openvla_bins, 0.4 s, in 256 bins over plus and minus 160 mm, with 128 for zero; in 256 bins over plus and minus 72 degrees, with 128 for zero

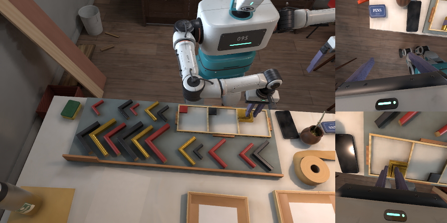R 401 12 1076, 1 53 85, -100 -6 5, 25. L 710 -201 1017, 1 53 85, -99 14 -8, 128. Base. Camera 975, -1 -53 -85

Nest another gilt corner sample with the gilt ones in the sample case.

124 121 112 128 129 130 62 128 128 128 128 128 128 255 128 128 128
